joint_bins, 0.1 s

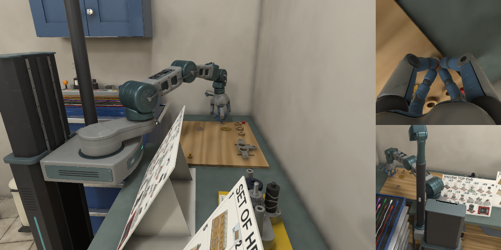R joints -48 -7 67 40 0 64 46, 507 601 846, 10 13 -99, 98 14 12, 12, tips 0 -16 157, 17 0 157, 0 15 158, -17 0 157. Torso joints 573. Base. Camera 447 -700 1292, -10 93 -36, 99 11 0

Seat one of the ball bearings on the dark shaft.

128 128 129 127 128 127 128 5 128 129 128 127 128 128 128 127 128 129 128 128 128 128 128 128
